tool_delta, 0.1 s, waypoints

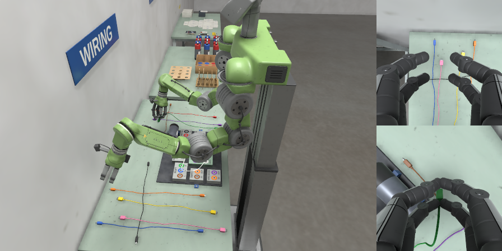R -198 984 1435, -22 96 -20, -70 -1 72, 0, tips 18 -2 145, 18 6 146, -18 8 146, -18 -7 146. L -322 802 758, -41 91 3, 8 1 100, 29, tips 18 23 147, 18 -23 147, -18 -23 147, -18 23 147. Base. Camera 1925, 0 59 81, 100 0 0

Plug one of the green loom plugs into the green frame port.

R513432496506461459501t500536470i500451453m500449452r500551452 L500500500500499500500t500500500i500500500m500500500r500500500 B500500500
